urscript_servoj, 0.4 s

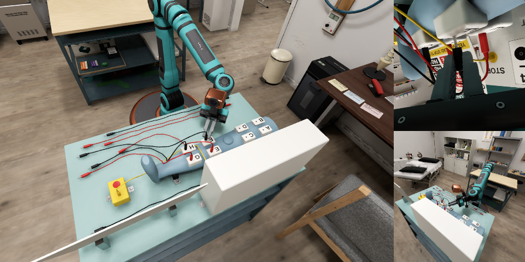R joints 10 -12 122 -73 49 95, 601 -259 987, 41 -80 -43, 89 46 0, 10. Base. Camera 900 -668 1651, -40 47 -79, 69 72 7
servoj([0.1774, -0.2048, 2.1264, -1.2739, 0.8483, 1.6548])
rq_move(232)
set_base([0.000, 0.000, 0.0000])

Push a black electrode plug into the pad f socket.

servoj([0.1783, -0.1988, 2.1412, -1.2917, 0.8418, 1.6814])
rq_move(255)
